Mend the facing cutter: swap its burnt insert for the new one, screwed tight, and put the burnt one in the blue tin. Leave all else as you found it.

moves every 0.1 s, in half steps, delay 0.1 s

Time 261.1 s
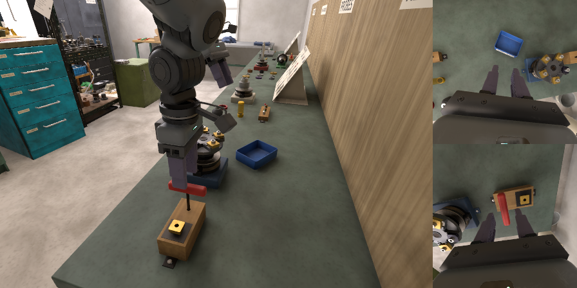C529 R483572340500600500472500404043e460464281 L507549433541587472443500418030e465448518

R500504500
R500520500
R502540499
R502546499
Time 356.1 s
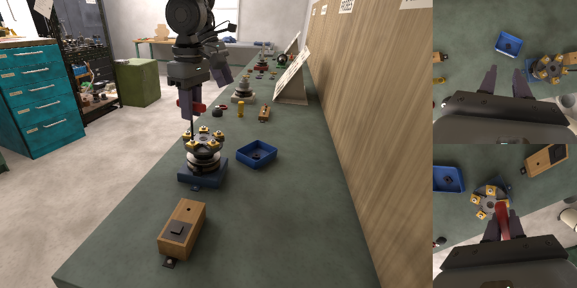C529 R483554378500600500430500429021e474456312 L507549432541587472444500417036e469445516

R502504499500608500500e498506501
R502502499500608500500e501502502
R502502499499608498500e502494501
R502502499499608498500e501500502
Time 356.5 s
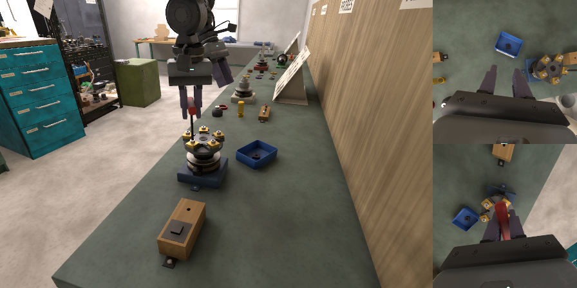C529 R483554378500600500400500502021e474456312 L507549432541587472444500417036e469445516

R502502499500608500500e499504504
R502502499500608500500e498504501
R502502499500608500500e499500498
R500502500500608500500e499502498
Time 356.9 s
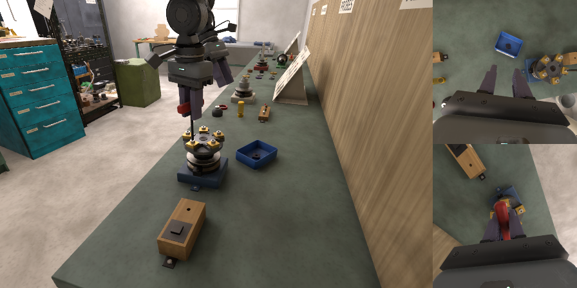C529 R483554378500600500433500574021e474456312 L507549432541587472444500417036e469444516

R500500500499600498500
R500494500499562498500
R502486499500514500500
R502486499501458502500
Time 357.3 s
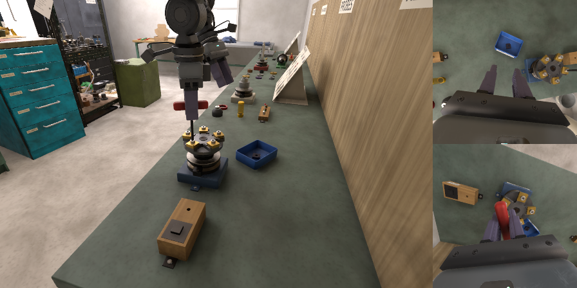C529 R483554378500600500485500599021e474458311 L507549432541587472444500417036e469445516

R500494500501414502500e510468507
R498500501500396500500
R499500502500394500500
R499500502500394500500
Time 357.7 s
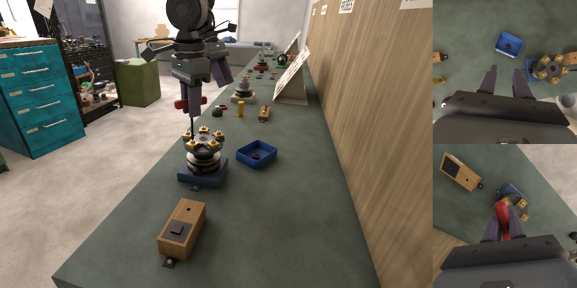C529 R483552378500600500429500571021e476451313 L507549432541587472444500417036e469445516

R500498500500394500500
R499498498500394500500
R498500501501394502500
R500500500500394500500
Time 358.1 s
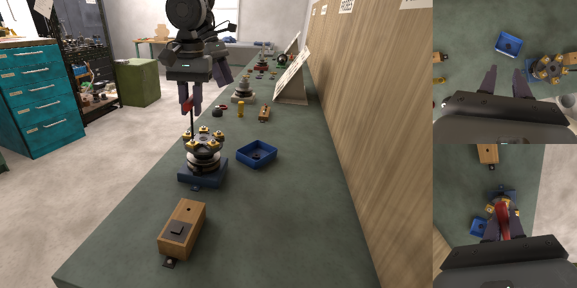C529 R483552378500600500400500497021e477445316 L507549432541587472444500417036e469445516

R500500500500394500500e506464521
R500500500500394500500
R500500500500394500500e502484506
R499500498501394502500e499500498
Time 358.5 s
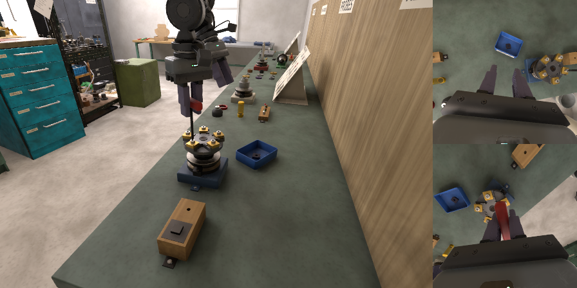C529 R483552378500600499433500425021e478439319 L507549432541587472444500417036e469445516

R499500498501394502500e500496500
R500500500502392499500e500502500
R500500500502392499500e500502500
R499498498500394500500e501500502
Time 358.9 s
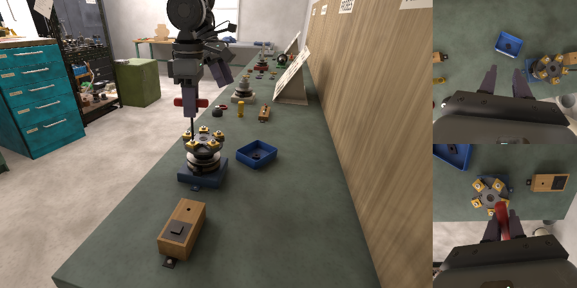C529 R483552378500600500509500400021e478439319 L507549432541587472444500417036e469444516

R502498499500394500500e501502502
R500500500500394500500e501496502
R502500499502394499500e500500500
R500500500500394500500e500498500
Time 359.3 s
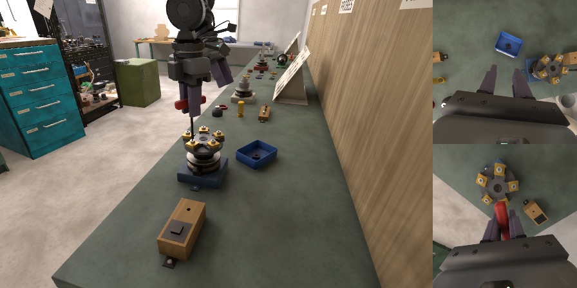C529 R483552378500600500578500438021e478439319 L507549432541587472444500417036e469444516

R499500498500394500500e501498502
R500500500500392500500e499508498
R502498499500394500500e500498500
R502500499501394502500e501494502
